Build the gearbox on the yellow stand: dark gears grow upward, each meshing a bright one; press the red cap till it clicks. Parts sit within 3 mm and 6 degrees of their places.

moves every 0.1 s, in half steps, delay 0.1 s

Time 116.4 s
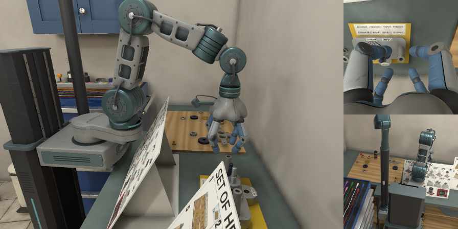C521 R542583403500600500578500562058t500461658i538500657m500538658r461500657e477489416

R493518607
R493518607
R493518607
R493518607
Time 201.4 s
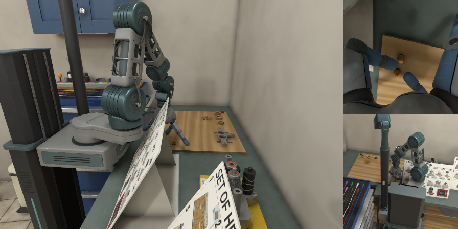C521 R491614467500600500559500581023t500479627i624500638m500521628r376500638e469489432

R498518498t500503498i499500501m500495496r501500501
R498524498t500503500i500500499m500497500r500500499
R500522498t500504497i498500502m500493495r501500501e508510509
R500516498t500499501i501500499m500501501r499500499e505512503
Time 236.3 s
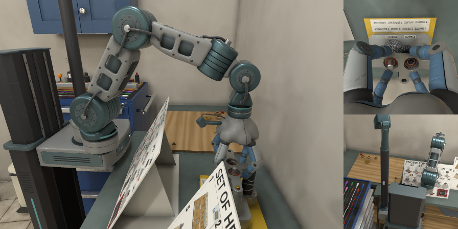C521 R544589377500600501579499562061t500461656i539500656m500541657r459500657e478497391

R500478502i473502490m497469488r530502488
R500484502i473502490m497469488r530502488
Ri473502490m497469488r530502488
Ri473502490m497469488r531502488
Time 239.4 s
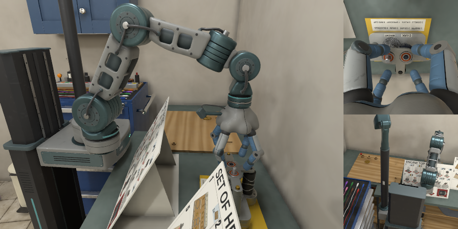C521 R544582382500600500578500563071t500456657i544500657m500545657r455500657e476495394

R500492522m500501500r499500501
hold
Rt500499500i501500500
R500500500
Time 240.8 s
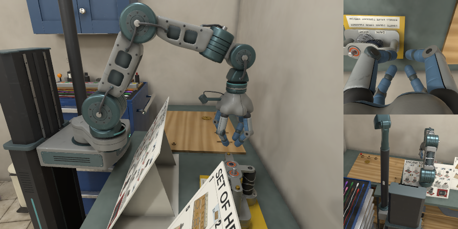C521 R549580409500600500575500566027t500477658i524500657m500523657r476500658e481494407

R522506610500488498500t500504498i497500498m500496498r505500498
R522512610502486498500t500509496i487500495m500487494r513500494e527512544
R522518610501484494500t500500501i498500500m500499500r501500500e525514544
R521520608500484492500t500498502i501500502m500502502
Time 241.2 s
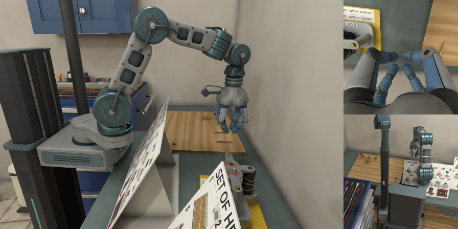C521 R554582432501600500569499572013t500484655i517500655m500516655r484500655e487496417

R522520610502482487500m500506503r494500503
R522520610503482485500t500498500
R519518606505480483500
R519516608504480481500
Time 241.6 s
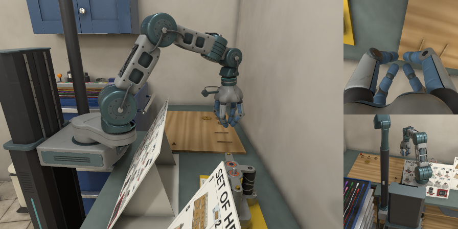C521 R559586456510599501559493581021t500480658i520500657m500520657r480500657e491498428

R519516608504480479500
R521518608506480478500
R521518608508480478500
R521518608508480478500
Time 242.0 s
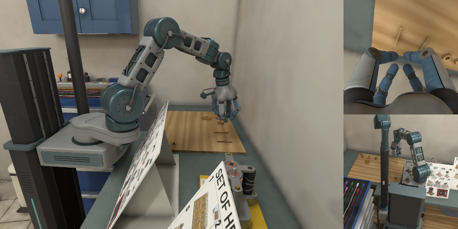C521 R564590479524597507544482588022t500479657i520500657m500520657r480500657e492501439

R519518608508480480500
R521518606508480480500e512530549
R521520606511480482500
R521520606511482482500
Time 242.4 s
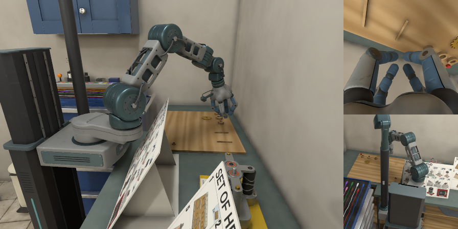C521 R569594503536592517527472592022t500479657i520500657m500520657r480500657e495507451

R523520608509482484500
R523522608508484488500
R523522608506486491500
R523520608507486493500
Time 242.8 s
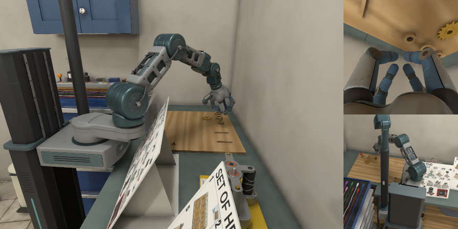C521 R574598526542587527513465593022t500479657i520500657m500520657r480500657e500515464

R523520608505488495500
R525522605502490498500
R523522608500490498500
R523522606502492498500
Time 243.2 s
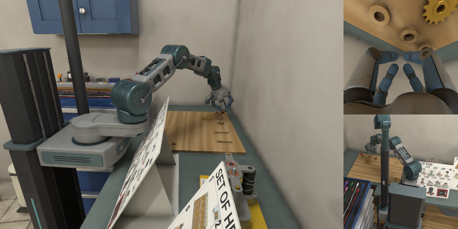C521 R579603550541585533504463593022t500479657i520500657m500520657r480500657e505528481

R522518589
R518514570
R513508546
R508506529
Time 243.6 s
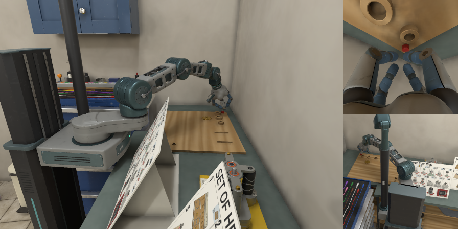C521 R583607568541585534501462593022t500479657i520500657m500520657r480500657e506540496

R504502511
hold
hold
hold
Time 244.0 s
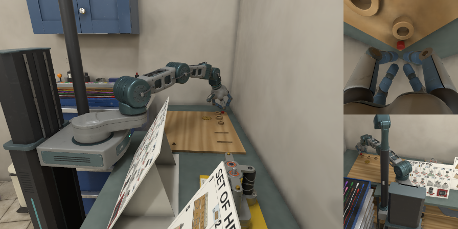C521 R584607570541585534501462593022t500479657i520500657m500520657r480500657e506542497

R500508500t500505500i495500500m500495500r505500500
R500514500
R500518500i495500500r505500500
R500516500500498500500t500505500i495500500m500495500r505500500
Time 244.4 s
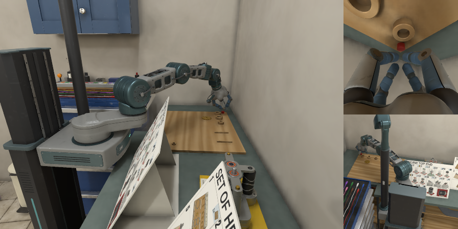C521 R584609570541585534501462593014t500483657i517500658m500517657r483500657e506543498

R500514500t500505500i495500500m500495500r505500500
R502510498t500505500i495500500m500495500r505500500
R500508500t500505500i495500500m500495500r505500500
R500508498t500505500i494500500m500495500r506500500
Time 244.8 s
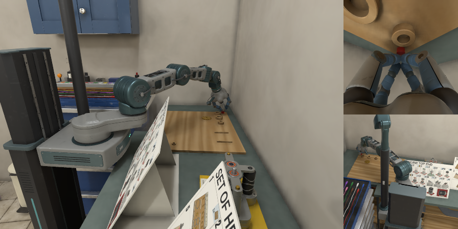C521 R584612570541584535500462593005t500488658i512500658m500512658r488500658e506545498

R500510498t500506499i494500499m500494499r506500499
Rt500504498i495500497m500495497r506500497
Rt500508496i489500494m500489494r511500494
Rt500511494i485500491m500484491r516500491
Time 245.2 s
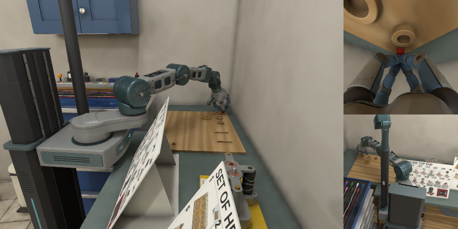C521 R584612570541584535500462592002t500490658i510500658m500511658r489500659e506545497

Ri484500492m500484492
R501508494
R499508486r516500492
R501508475e506494476
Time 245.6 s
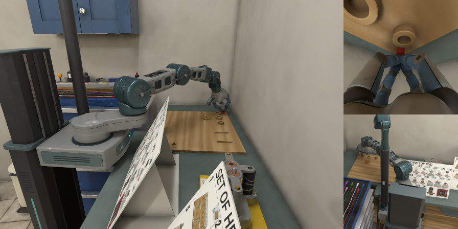C521 R584612569541584535500462592001t500490658i510500658m500510658r490500659e507544496

R501508465
R501508455
R499508445
R498508437
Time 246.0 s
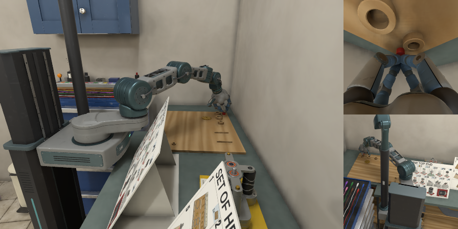C521 R584612561541584535500462592001t500490658i510500658m500510658r490500659e508539489

R498508429
R497508425
R497508423
R497508425
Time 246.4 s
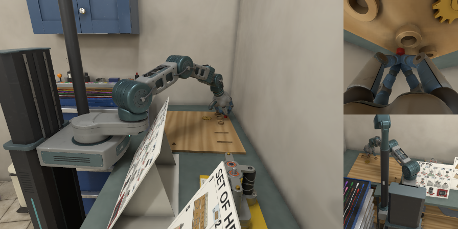C521 R583612547541584535500461592001t500490658i510500658m500510659r490500659e508531477

R497508425
R495508425
R496508427
R495508434
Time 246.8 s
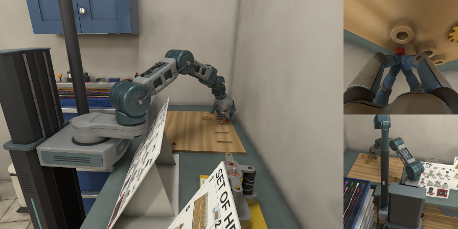C521 R582612532541584535500461592001t500490658i510500658m500510659r490500659e507525466

R490508439
R485508444
R480508451
R474508460
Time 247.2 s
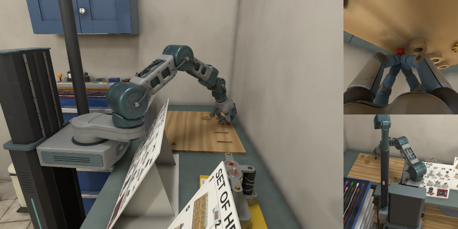C521 R579612521541584535500461592001t500490658i510500658m500510659r490500659e505521458

R467508468
R462508475
R458508484e477490484
R455508490
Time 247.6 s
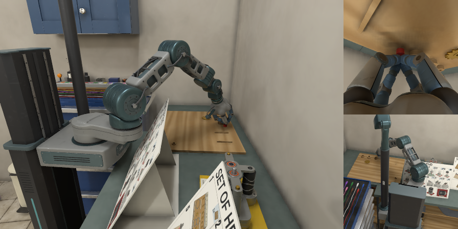C521 R572612516542584535500462592001t500490658i509500658m500510659r490500659e501517454

R453508497
R454508503
R453508509
R455506511
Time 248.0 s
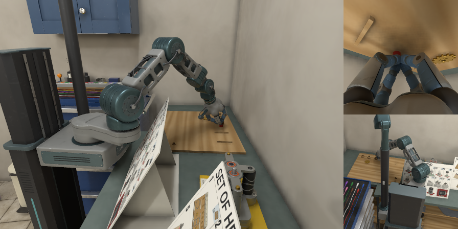C521 R562613517541584535500462593001t500490658i510500659m500510659r490500659e496514454

R462498512
R467500511
R475500509
R485492507
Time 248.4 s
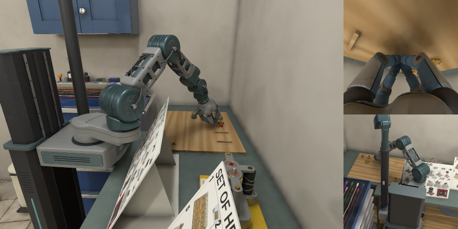C521 R555613520541584535500462593001t500490658i510500659m500510659r490500659e492512455

R494486501t500506497i492500496m500493496r508500496
R500478500t500505497i493500496r507500496
R500474502498500502500
R501480506490500512500t500505497i493500496
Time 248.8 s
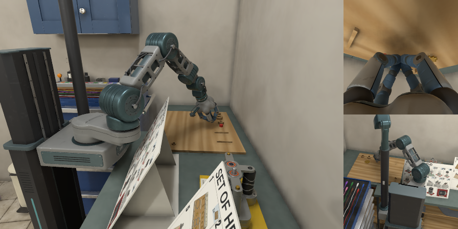C521 R555609520540585534500462593002t500490658i511500659m500511659r489500659e491510454

R500490512480500522500m500493496r507500496
R502492520475500527500
R499488525475500529500
R497486527475500529500
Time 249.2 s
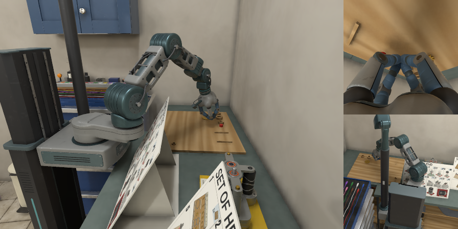C521 R554606523523595520506478597002t500489658i511500658m500511658r489500659e496512462

R499488527475500529500t500505498i494500497
R498492523475500529500t500504498
R499494515477500527500
R499496506485500515500
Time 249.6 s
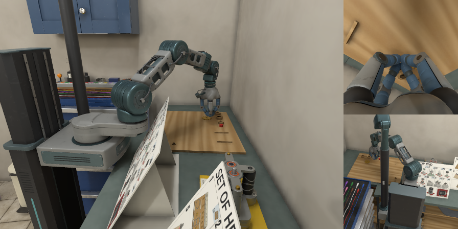C521 R554604527503600503508497600003t500489658i511500659m500511658r489500659e504520475

Rm500494497
Rr506500497
hold
hold
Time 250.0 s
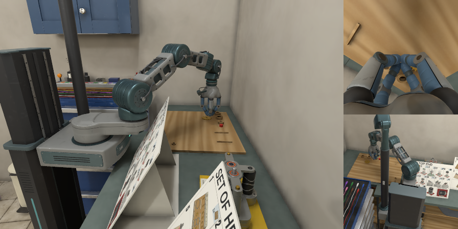C521 R554604527501600500509500600003t500489658i511500659m500511658r489500659e504521477

hold
R498500498
Rt500504498i495500497
hold
Rt500503498
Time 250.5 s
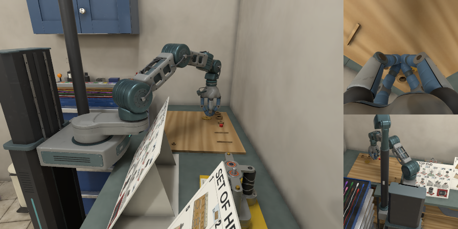C521 R553604527501600500509500600003t500489658i511500658m500511658r489500659e504521477

Ri495500497
hold
Rt500499500i502500500m500499499r499500499
Rt500479506i522500507m500520506r473500507
Rt500449508i572500505m500547508r431500505
Rt500433503i596500489m500573502r405500490
Rt500443496i591500473m500567494r417500479
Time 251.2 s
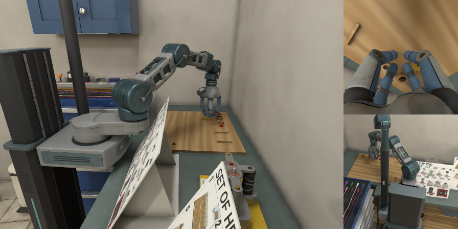C521 R553604527501600500509500600063t500456666i550500668m500538666r450500667e504521477

Ri550500477r444500472
Rt500481494i523500485
Ri508500493
Ri507500494r494500495
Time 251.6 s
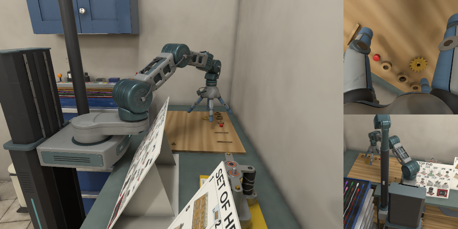C521 R553604527501600500509500600160t500409659i618500643m500593658r379500641e504521477

Rt500511499m500489500
R500502500500502502500
R501502504t500511499m500489500
R499502506500502500500t500509499m500491499
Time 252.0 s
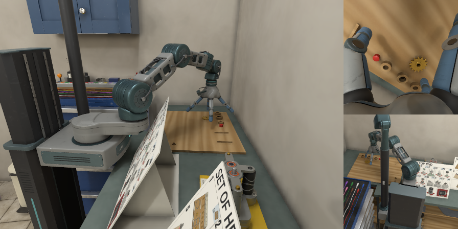C521 R553604527500600500509500600148t500417658i624500639m500584658r376500638e504521478

R499504506500504500500t500510499m500491499
R500504508500506500500t500511499m500490499
R500506510500508500500t500511500m500489500
R499506515500508500500t500512500m500489500
